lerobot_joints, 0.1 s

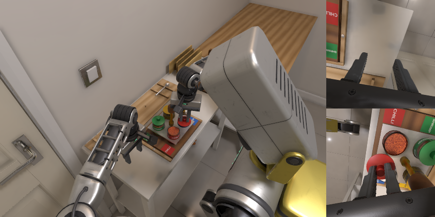R joints 104 43 -92 119 -77 92 -39, 360 -134 133, -1 0 -100, 90 43 -1, 16. L joints 97 34 -87 104 97 -95 71, 422 108 123, 0 0 -100, -1 100 0, 50. Torso joints 369. Base. Camera 92 358 777, 42 -55 -72, -80 -59 -2
{"right_j1.pos": 104.0, "right_j2.pos": 42.7, "right_j3.pos": -91.6, "right_j4.pos": 119.0, "right_j5.pos": -76.7, "right_j6.pos": 92.0, "right_j7.pos": -38.7, "right_grip.pos": 15, "left_j1.pos": 96.9, "left_j2.pos": 34.0, "left_j3.pos": -87.3, "left_j4.pos": 103.8, "left_j5.pos": 97.2, "left_j6.pos": -94.7, "left_j7.pos": 70.9, "left_grip.pos": 46, "t1.pos": 368.5, "forward.pos": 0.0, "left.pos": 0.0, "turn_left.pos": 0.0}

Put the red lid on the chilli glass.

{"right_j1.pos": 103.1, "right_j2.pos": 35.6, "right_j3.pos": -91.0, "right_j4.pos": 113.0, "right_j5.pos": -77.4, "right_j6.pos": 91.8, "right_j7.pos": -42.1, "right_grip.pos": 0, "left_j1.pos": 96.9, "left_j2.pos": 34.0, "left_j3.pos": -87.3, "left_j4.pos": 103.8, "left_j5.pos": 97.2, "left_j6.pos": -94.7, "left_j7.pos": 70.9, "left_grip.pos": 46, "t1.pos": 368.5, "forward.pos": -0.1, "left.pos": 0.0, "turn_left.pos": 0.0}
